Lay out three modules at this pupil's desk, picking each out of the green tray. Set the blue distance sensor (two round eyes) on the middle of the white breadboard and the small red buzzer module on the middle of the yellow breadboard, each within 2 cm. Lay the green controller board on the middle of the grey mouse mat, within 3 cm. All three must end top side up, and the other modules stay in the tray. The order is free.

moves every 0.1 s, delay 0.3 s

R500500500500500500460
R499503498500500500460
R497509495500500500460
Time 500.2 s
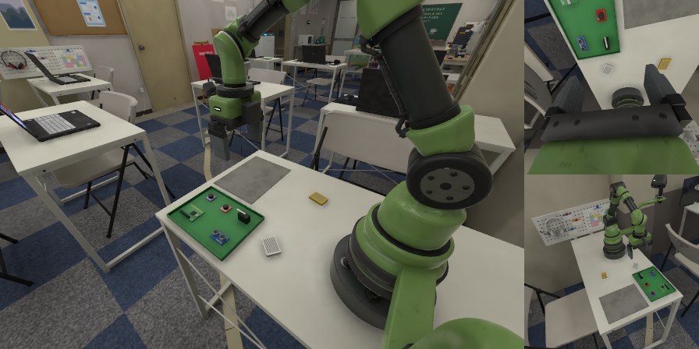C535 R487552351500600500560500580094

R493521489500500500474
R489534482
R485547474
R484556469
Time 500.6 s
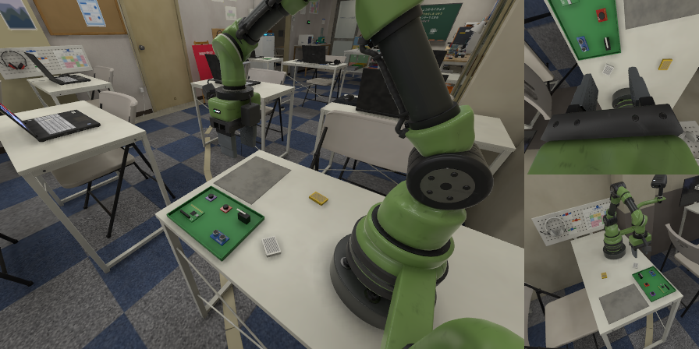C535 R486554350500600500560500580042

R483561465
R484562463
R486560464
R488554467
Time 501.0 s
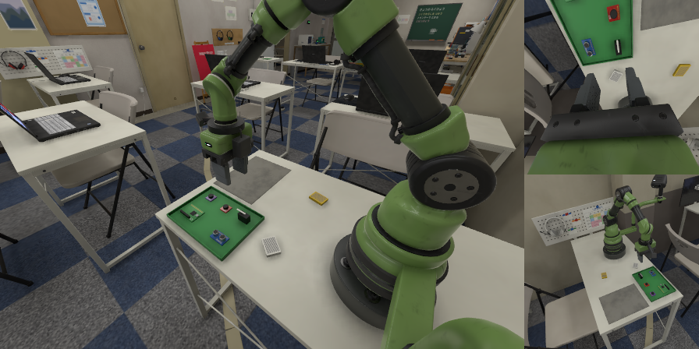C535 R482568342500600500560500580042

R492543474
R494530481
R497518489
R498509494
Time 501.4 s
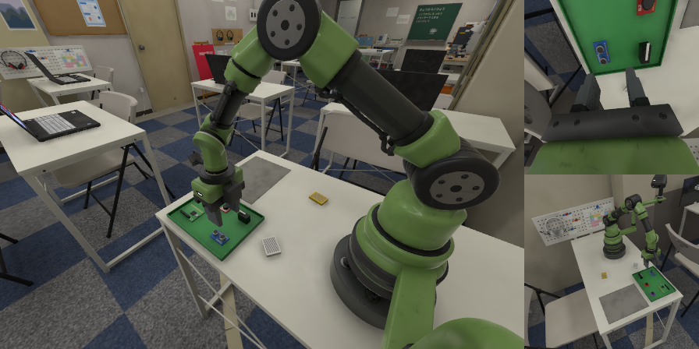C535 R478587331500600500560500580042

R499504498
R499502499
hold
hold
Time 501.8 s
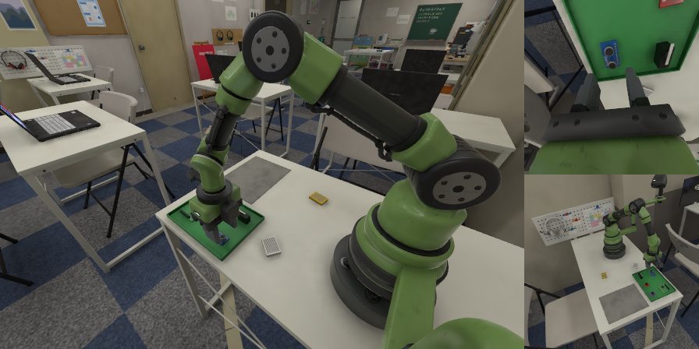C535 R477593327500600500561500580042

hold
R497504504
R493509508
R491519511
R491526510
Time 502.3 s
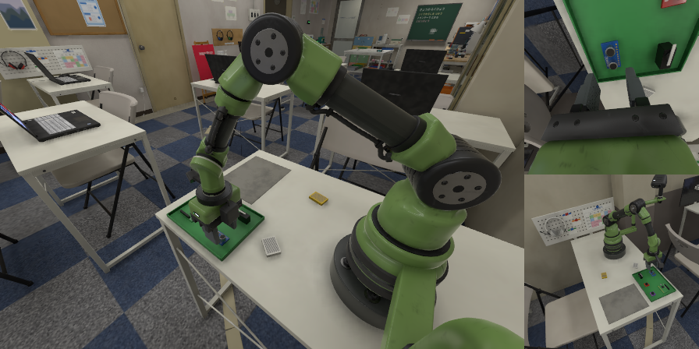C535 R476593327500600500560500580042

R494525507
R497520504
R499512502
hold
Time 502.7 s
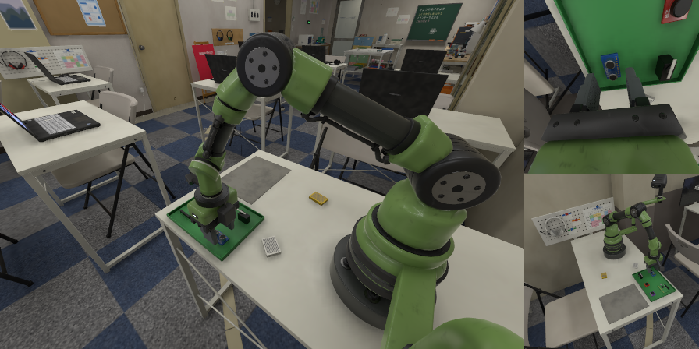C535 R474599330500600500561500580042

R500503500
hold
hold
hold
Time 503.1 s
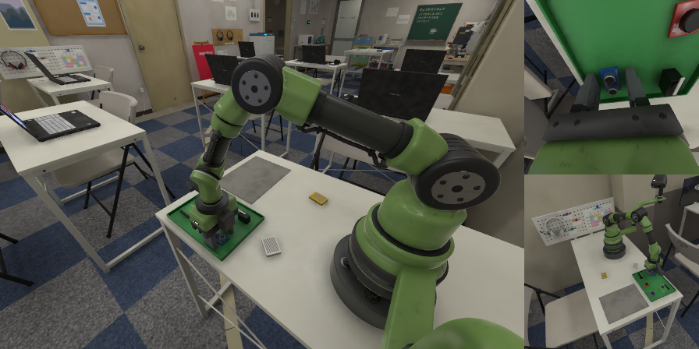C535 R473603331500600500560500580042

R500500500500500500460
R500500500500500500460
R500500500500500500466
hold
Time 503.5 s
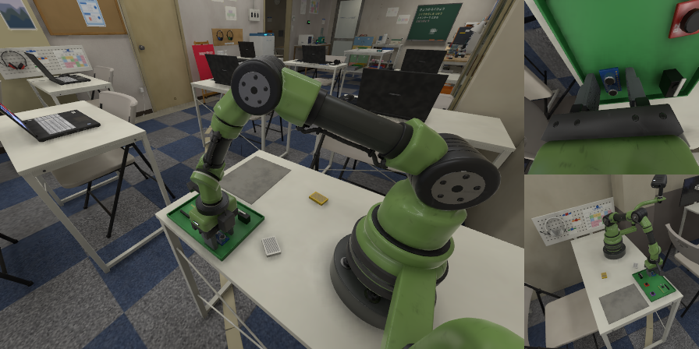C535 R473604331500600500560500580042

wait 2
R500495500
R500490500
R502480499
R507473499
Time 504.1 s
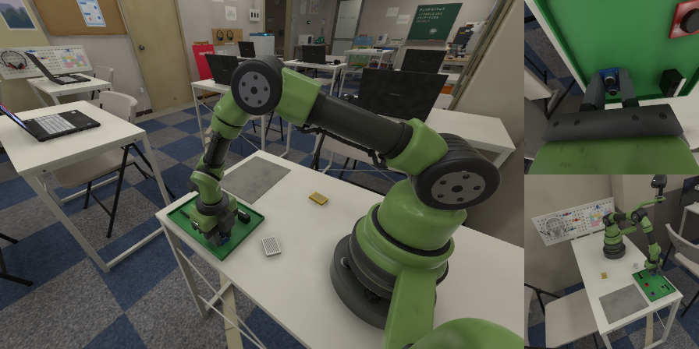C535 R473604331500600500560500580025

R521468496
R536469493
R551474490
R560481488
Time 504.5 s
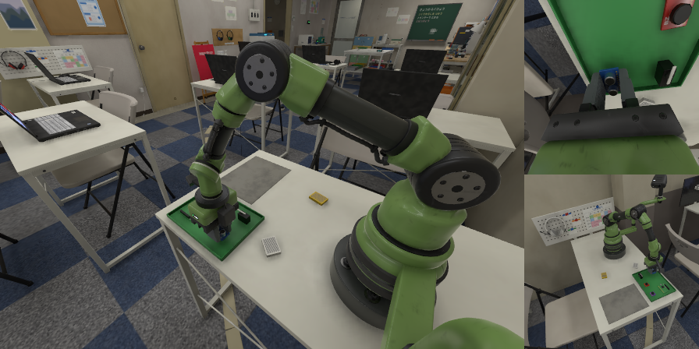C535 R474597331500600500560500580025

R564488486
R562495485
R549507488
R534517491
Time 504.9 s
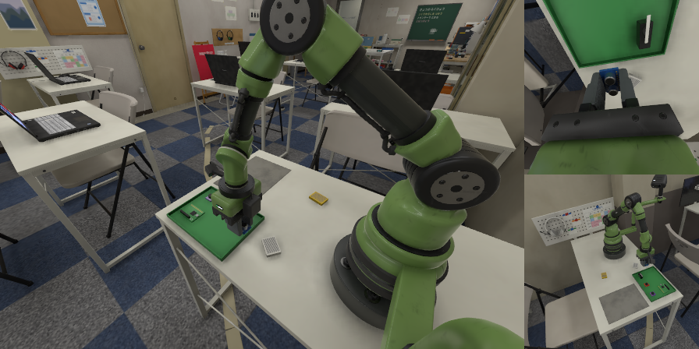C535 R490589328499600500560500580025

R518521495
R509518498
R503511499
R501506500
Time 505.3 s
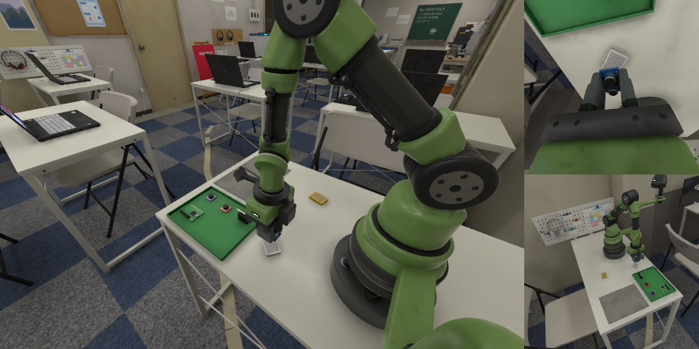C535 R505591324500600500560500580025

hold
hold
hold
R499503501
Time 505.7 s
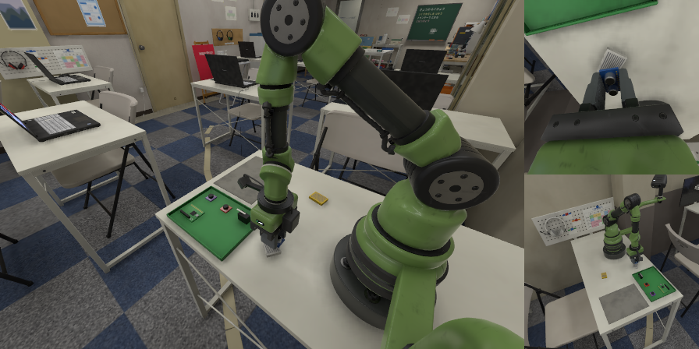C535 R506595324500600500560500580025

R498508502
R497514503
R496518502
R497516502
R499512501
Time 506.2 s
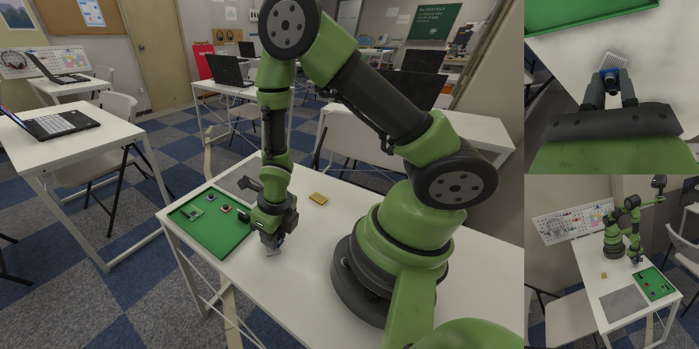C535 R506597324500600500560500580025

hold
R500504500
hold
R500501500500500500515
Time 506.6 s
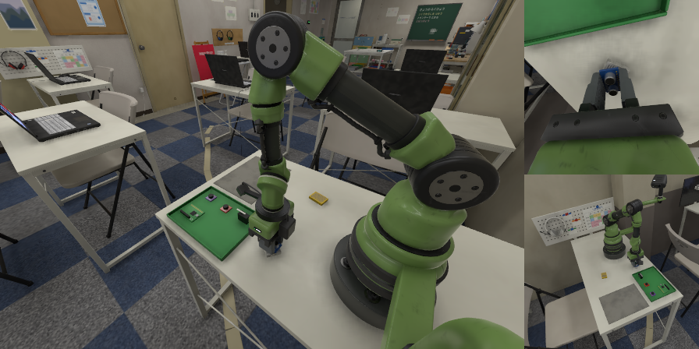C535 R505602325500600500560500580025

hold
R500500500
hold
hold
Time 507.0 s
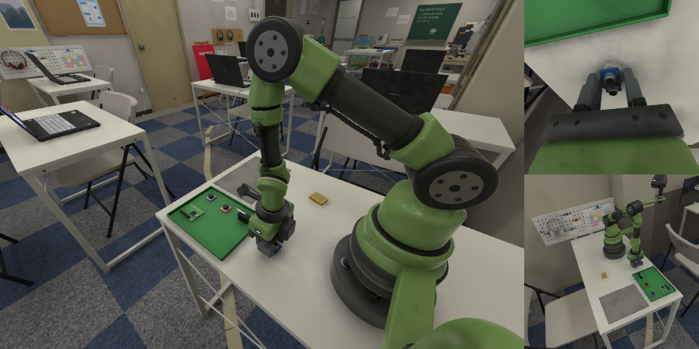C535 R505602325500600500560500580040

hold
R500496500
R500490500
R500480500
R498471501500500500521
R487464505
R475463510
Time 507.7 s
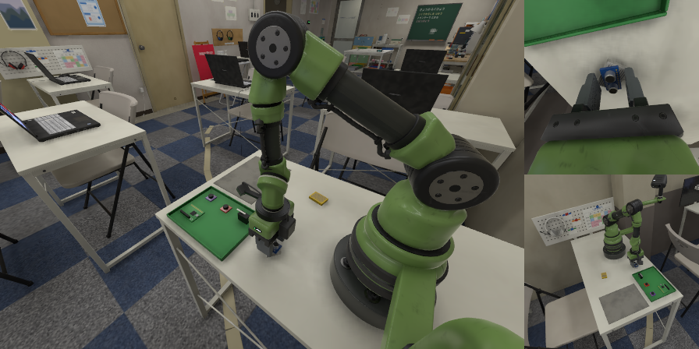C535 R505601325500600500560500580040

R459475517
R447489523
R439502527500499500500
R437507528
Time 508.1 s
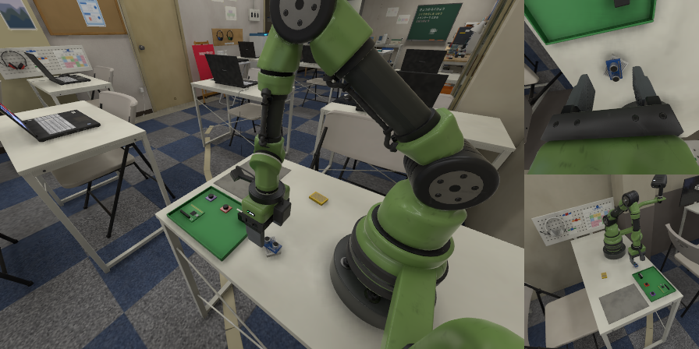C535 R499589327500600500560500580061

R436509529
R438510528
R443509526
R451508523
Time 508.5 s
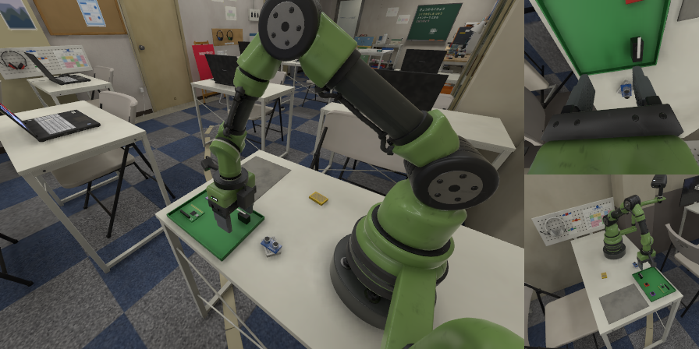C535 R482590335500600500560500580061

R464506517
R476504512
R486503507
hold
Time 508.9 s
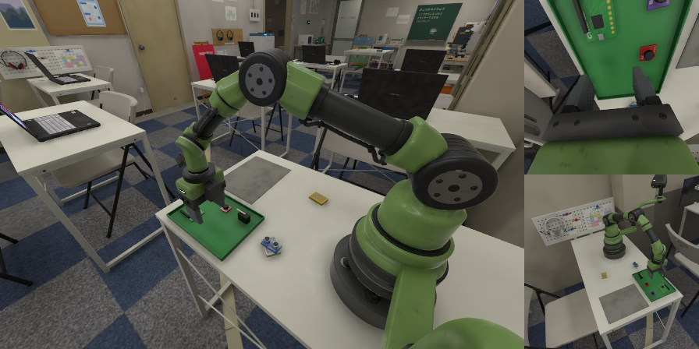C535 R463592343501600500560500580061

R496501502
hold
hold
hold
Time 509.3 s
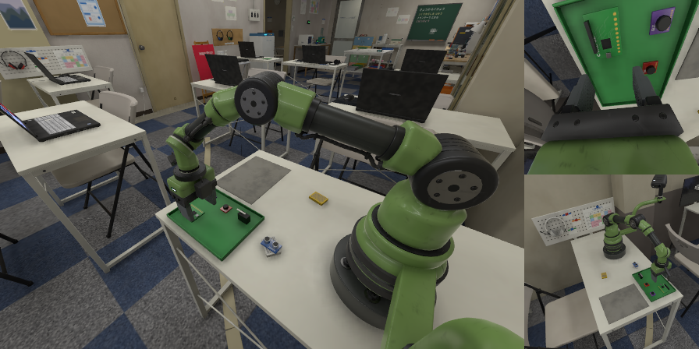C535 R459593345500600500560500580061

hold
R497502502
R493505505
R488511509501500501500
R486518511
R488523509501501502500
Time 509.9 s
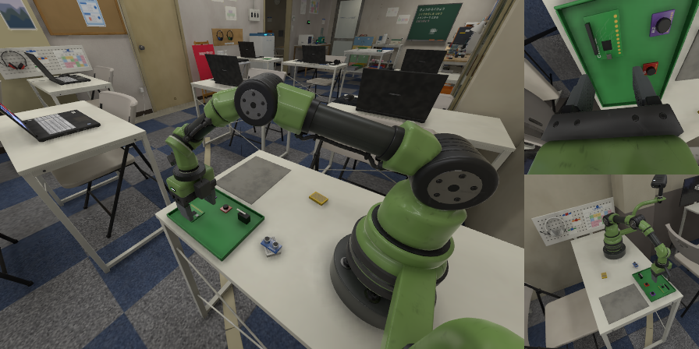C535 R459593345500600500560500580061

R492524506
R496519503
R498513502501500501500
R499507501
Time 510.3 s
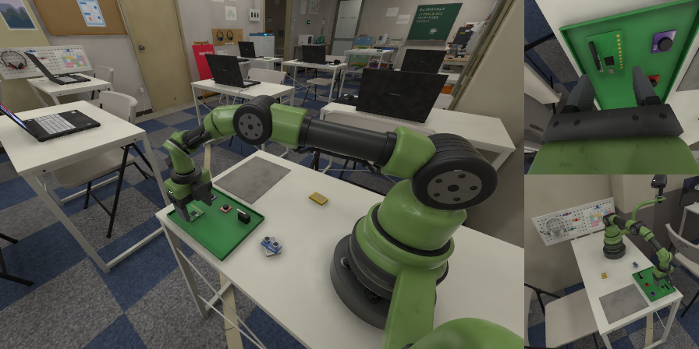C535 R455598348499600501560500580061

hold
R500502500
hold
hold
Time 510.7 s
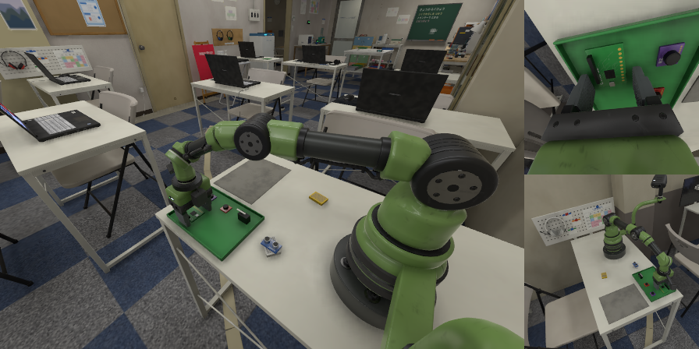C535 R454603349498600502560500580061

hold
R500500500500500500460
R500500500500500500460
R500500500500500500460
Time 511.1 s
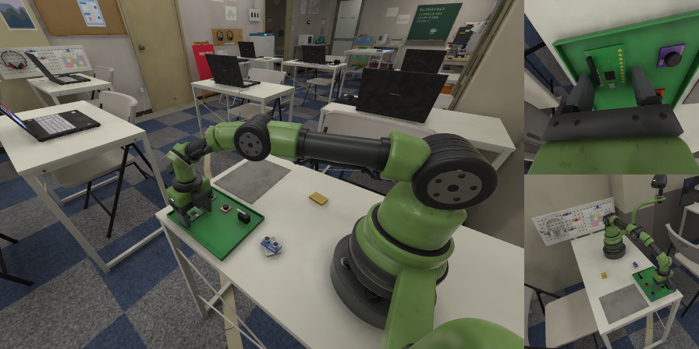C535 R454604349498600502560500580061

R500500500500500500490
R500500500500500500490
R500500500500500500490
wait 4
R500495500
R500490500
R501480503
R504473508
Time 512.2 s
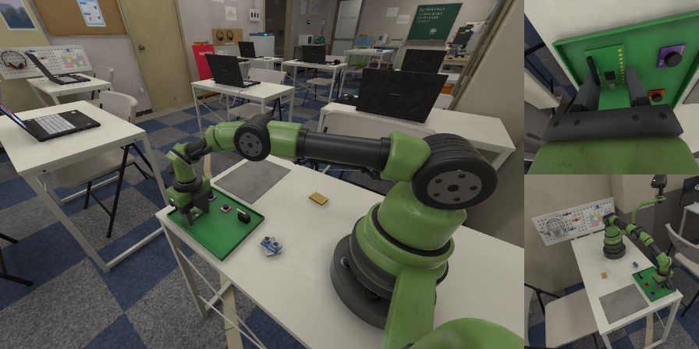C535 R454604349498600502560500580044

R513472522
R523477535
R532486547
R539493552
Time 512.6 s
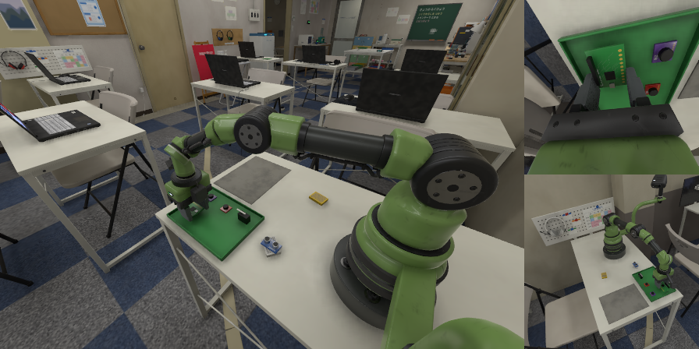C535 R454599350498600502560500580044

R543497554
R547499553
R550500551
R552500548
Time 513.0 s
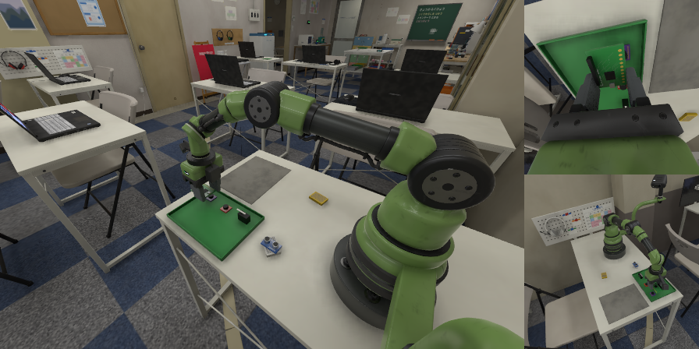C535 R463593362497600501560501580044

R553500544
R553501540
R548504533
R540508525
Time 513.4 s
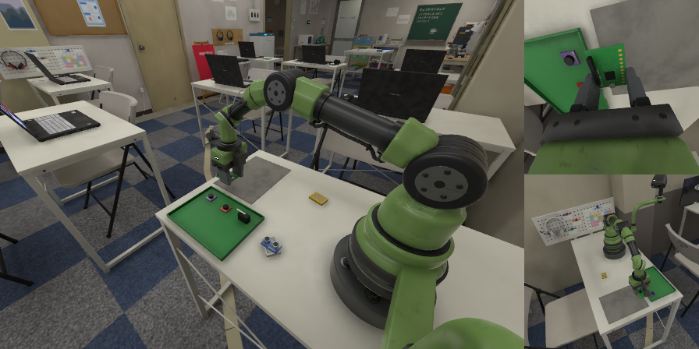C535 R478592379497600501560501580044

R526511516
R515512508
R506509503
hold
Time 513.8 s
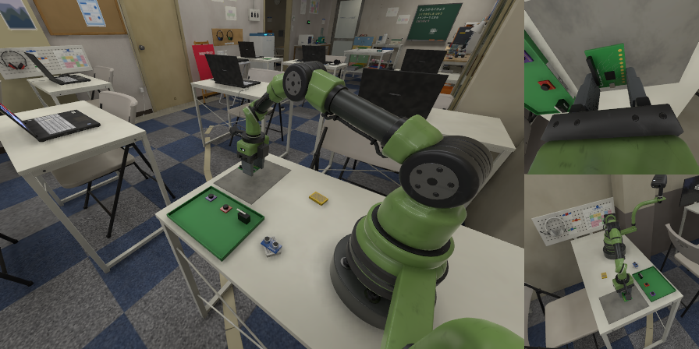C535 R493593391497600502560500580044

R500502500
hold
hold
hold
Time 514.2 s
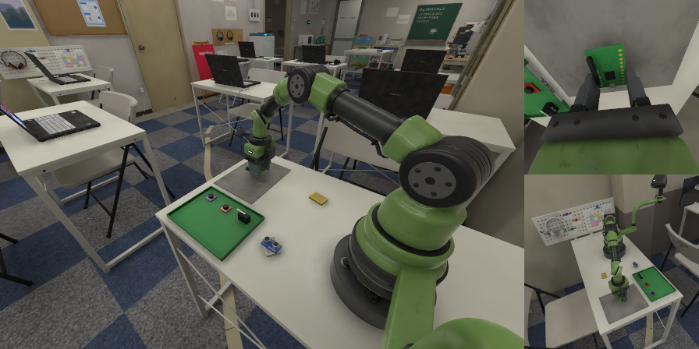C535 R497596393498600502560500580044

R499504501
R497508502
R497514502
R496518502
R498517502
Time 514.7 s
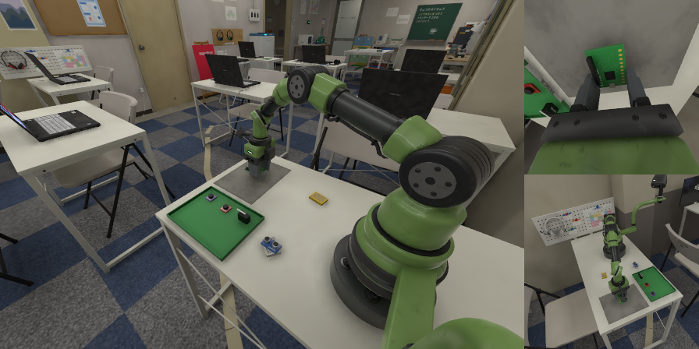C535 R497597393498600502560500580044

R499512501
R499507501
hold
hold
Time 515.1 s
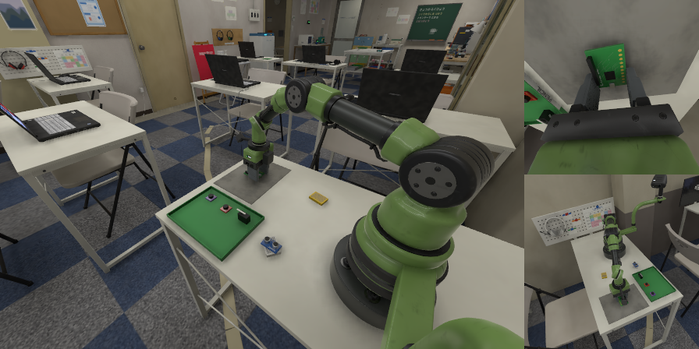C535 R496602393498600501560500580044

R500501500500500500515
hold
hold
hold
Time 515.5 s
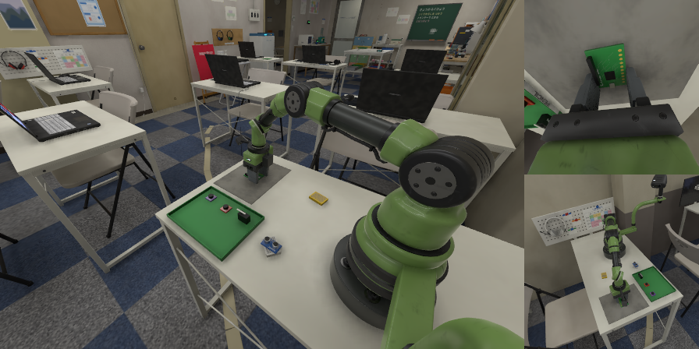C535 R496604394498600502560500580044

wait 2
R500495500
R500490500
R498480498
R495473493500500500483
R485472480500500499500
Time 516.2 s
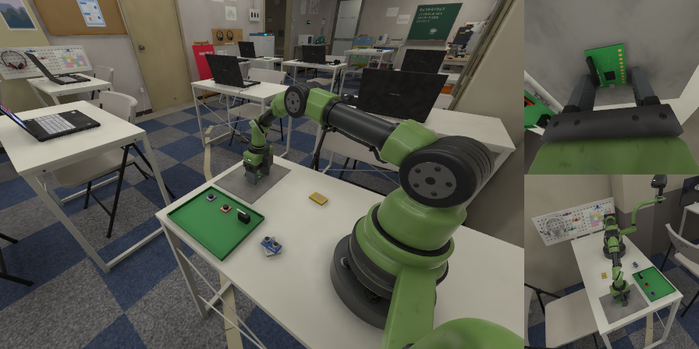C535 R496603394498600502560500580059

R475477466499500499500
R468486453
R465494444499500499500
R467498439499500499500
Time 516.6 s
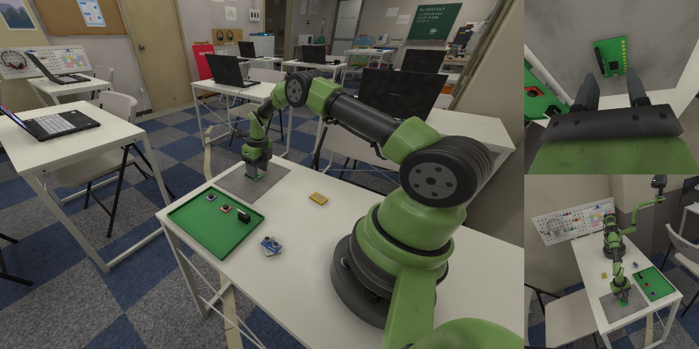C535 R494596392498600502560500580042

R470500437
R475501441499500499500
R480501448
R487501461
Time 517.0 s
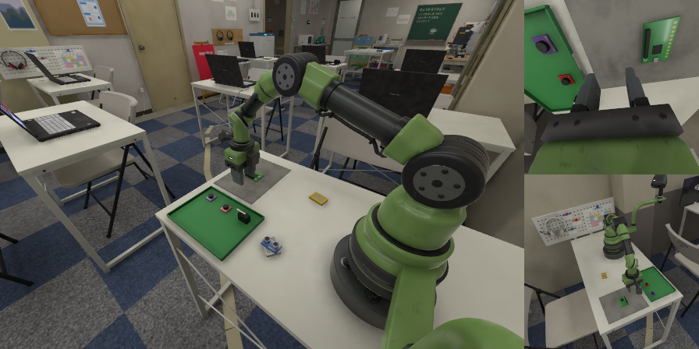C535 R484593375499600501560500580042

R492501474499500500500
R496500485
hold
R499500497
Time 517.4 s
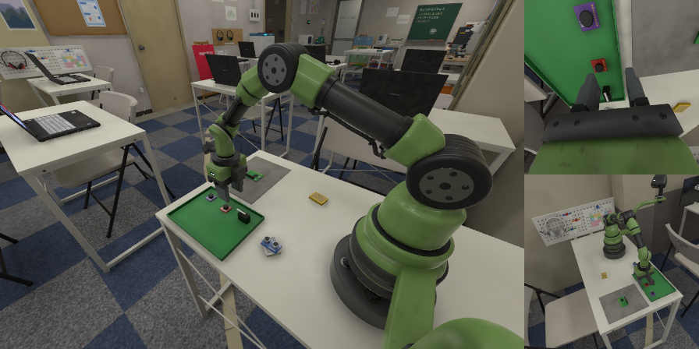C535 R477593358500600501560499580042

hold
R500500499
hold
hold
